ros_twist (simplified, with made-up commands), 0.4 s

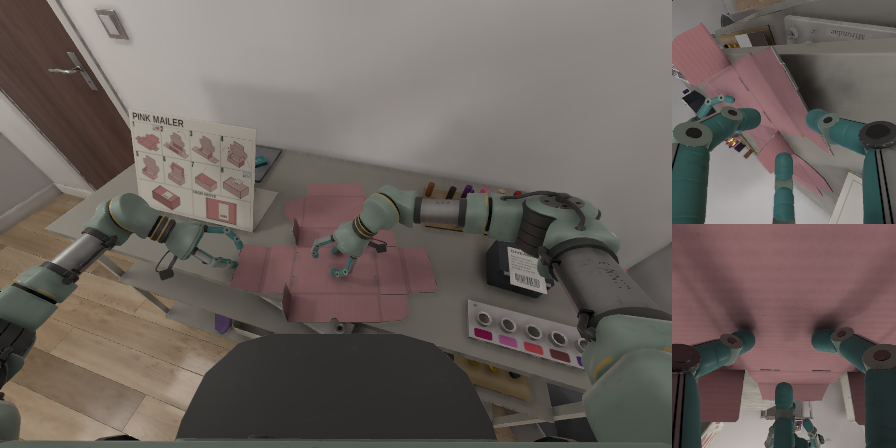R 489 20 27, 2 53 -85, -87 43 25, 58, tips 0 -37 146, 31 17 146, -33 19 146. L 471 271 62, 1 -74 -67, 0 67 -74, 46, tips 0 31 147, 27 -16 147, -27 -16 147. Base. Head 0 49. Camera 100 1 616, 66 0 -75, 0 -100 0

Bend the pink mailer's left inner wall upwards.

right_twist: {linear: {x: 0.000, y: 0.001, z: 0.000}, angular: {x: 0.00, y: 0.00, z: 0.00}}
right_gripper: {position: 0.086}
right_thumb: {thumb_x: 0.000, thumb_y: 0.000, thumb_z: 0.000}
right_index: {index_x: 0.003, index_y: 0.003, index_z: -0.002}
right_middle: {middle_x: 0.000, middle_y: 0.000, middle_z: 0.000}
left_twist: {linear: {x: 0.001, y: -0.134, z: -0.035}, angular: {x: 0.08, y: 0.01, z: 0.00}}
left_gripper: {position: 0.046}
left_thumb: {thumb_x: 0.000, thumb_y: 0.000, thumb_z: 0.000}
left_index: {index_x: 0.000, index_y: 0.000, index_z: 0.000}
left_middle: {middle_x: 0.000, middle_y: 0.000, middle_z: 0.000}
cmd_vel: {linear: {x: 0.000, y: 0.000}, angular: {z: 0.000}}
head: {pan: 0.00, tilt: 0.00}
